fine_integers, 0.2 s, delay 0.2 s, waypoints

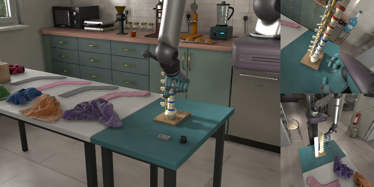R 391 32 153, 17 -3 -99, -16 -99 1, 19, tips 17 23 106, 17 71 107, 6 43 74, -10 40 66, -22 39 60. Base. Camera -64 1127 561, 45 -83 -32, -88 -47 -1
39071,3198,15285,31004,-2510,2626,1903,1678,2314,10647,1707,7084,10737,633,4349,7418,-1001,4010,6579,-2174,3893,5954,0,0,0

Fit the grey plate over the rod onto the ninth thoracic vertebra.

37999,9431,5285,31250,-1045,2238,2021,1683,2228,10657,1708,7151,10749,634,4355,7392,-1018,4011,6538,-2154,3897,5976,10,-4,1
